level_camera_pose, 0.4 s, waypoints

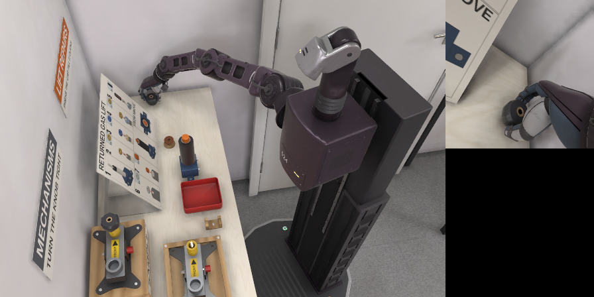R -298 1158 1185, 0 100 0, -98 0 18, 45, tips 13 10 104, 20 67 105, 5 67 105, -8 33 52, -18 33 47. Base. Camera 1190, 0 78 62, 100 1 0
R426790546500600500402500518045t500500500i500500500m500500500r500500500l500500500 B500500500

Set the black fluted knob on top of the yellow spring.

R427778537500600500401500514029t502525495i499486498m499486497r500500497l500501497
